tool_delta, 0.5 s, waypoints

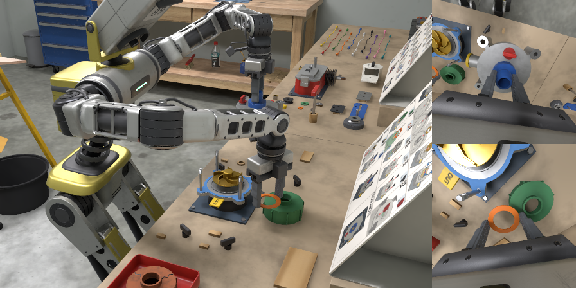R 129 645 989, -1 100 0, 80 1 60, 65. L 123 496 1314, 0 100 0, 39 0 92, 31. Base. Camera 728, 0 45 89, 100 0 0

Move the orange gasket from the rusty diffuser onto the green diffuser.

R508567502499500500498 L500500498500500500490 B500500500
